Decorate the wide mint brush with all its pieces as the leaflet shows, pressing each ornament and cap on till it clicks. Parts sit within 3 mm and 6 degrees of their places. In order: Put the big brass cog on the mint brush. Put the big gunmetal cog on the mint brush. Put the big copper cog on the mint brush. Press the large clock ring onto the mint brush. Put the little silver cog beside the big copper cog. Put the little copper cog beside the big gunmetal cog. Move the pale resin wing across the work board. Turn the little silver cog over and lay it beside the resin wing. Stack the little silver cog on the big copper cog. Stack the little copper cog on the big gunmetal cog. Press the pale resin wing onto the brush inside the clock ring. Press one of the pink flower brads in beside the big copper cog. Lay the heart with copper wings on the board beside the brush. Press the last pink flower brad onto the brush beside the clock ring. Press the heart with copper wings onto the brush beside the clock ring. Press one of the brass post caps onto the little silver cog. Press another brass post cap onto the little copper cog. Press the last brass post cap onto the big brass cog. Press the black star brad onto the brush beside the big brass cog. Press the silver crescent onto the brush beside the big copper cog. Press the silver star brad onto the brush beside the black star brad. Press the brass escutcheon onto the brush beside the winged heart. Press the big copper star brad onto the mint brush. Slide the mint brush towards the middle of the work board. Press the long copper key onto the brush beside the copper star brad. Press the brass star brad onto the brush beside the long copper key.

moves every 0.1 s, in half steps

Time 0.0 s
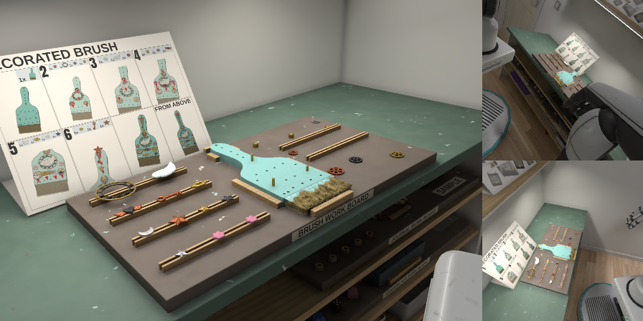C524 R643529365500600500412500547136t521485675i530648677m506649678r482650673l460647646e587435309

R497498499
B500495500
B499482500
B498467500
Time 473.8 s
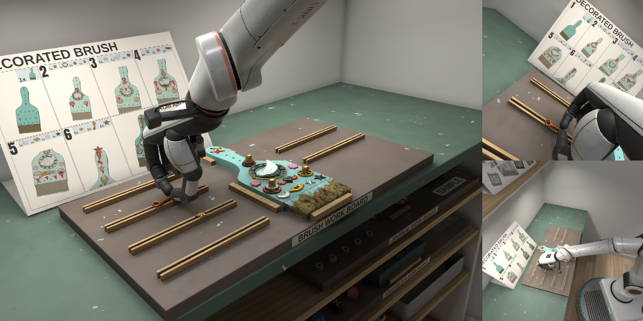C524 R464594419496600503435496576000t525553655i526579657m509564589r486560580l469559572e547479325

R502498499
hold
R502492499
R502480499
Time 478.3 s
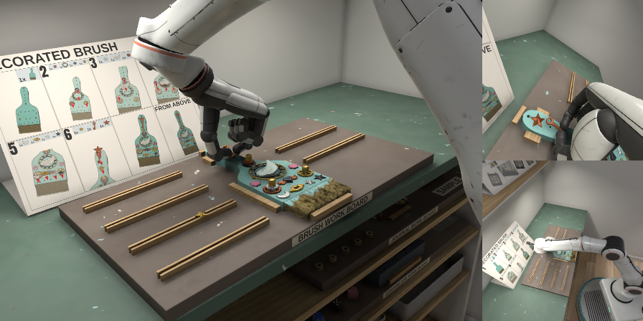C524 R490593455500600507582496556000t526552656i527578655m509564589r486561579l469559572e526497351

Ri501493497
hold
R502500499t501513492i500496500
R502496499
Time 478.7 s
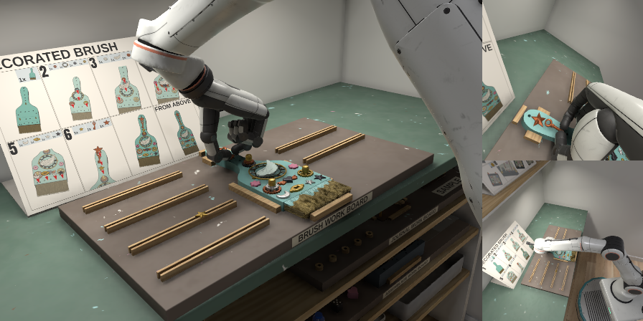C524 R490593455500600507582496556000t525552656i527576654m509564589r486561579l469559572e526497351

R502490499
R502486499
R502486499
R502490499i502492496
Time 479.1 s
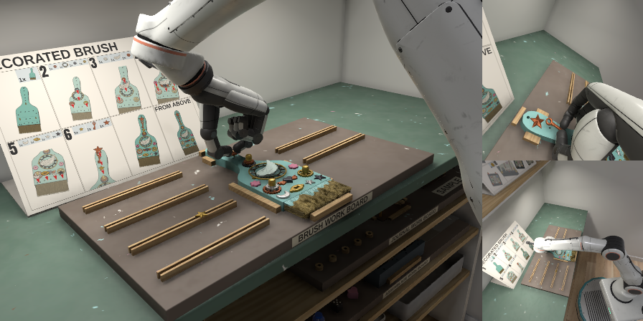C524 R490591455500600507582496556000t525554654i526580657m509564589r486561579l469559572e526497351

hold
R501498497i502490494
hold
hold
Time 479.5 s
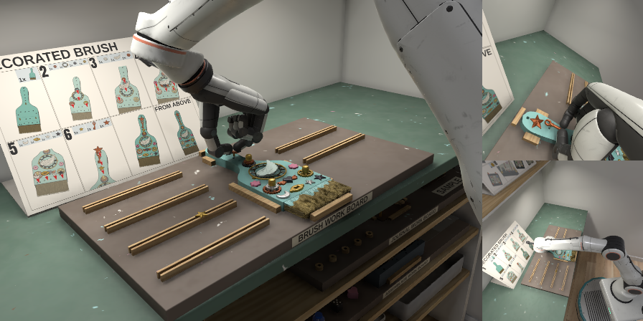C524 R490591455500600507582496556000t525555653i526580658m509564589r486561579l469559572e526496351

hold
R501500497501498502500t501509496i502489493
R499502496502496503500
R499502496502496503500
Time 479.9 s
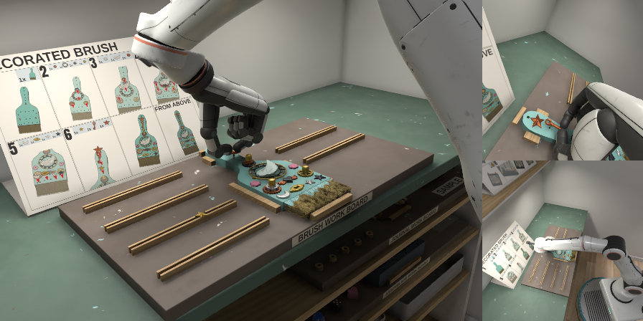C524 R490591455499600508582496558000t525555653i526580658m509564589r486561579l469559572e527496350

R501504497
R501506497
R502508499
R502508499
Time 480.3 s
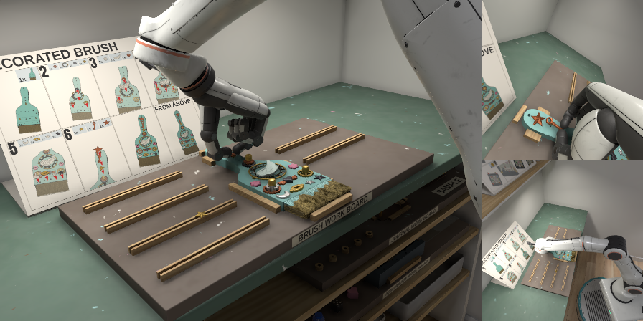C524 R490592454498600508581497558000t525554654i526580657m509564589r486561579l469559572e527495349

R502506499
hold
hold
R500500500
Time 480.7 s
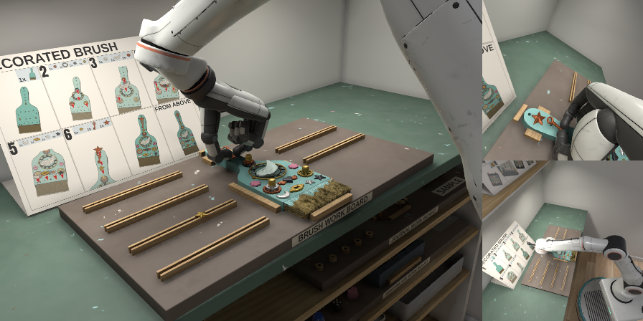C524 R490593454498600508581497558000t525554654i526579656m509564589r486561579l469559572e527495350

hold
hold
R499494498
R499488498
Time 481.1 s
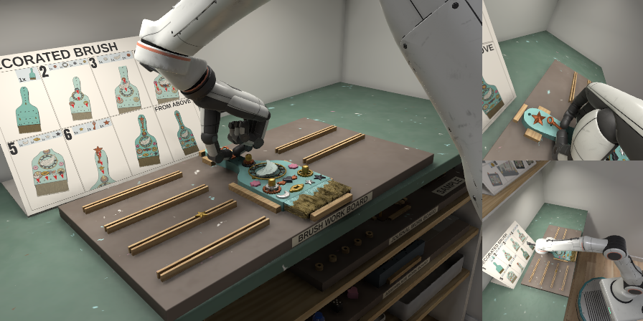C524 R490593454498600508581497558000t525554654i526579656m509564589r486561579l469559572e527495350

R500486500
R502486499
R502490499
hold
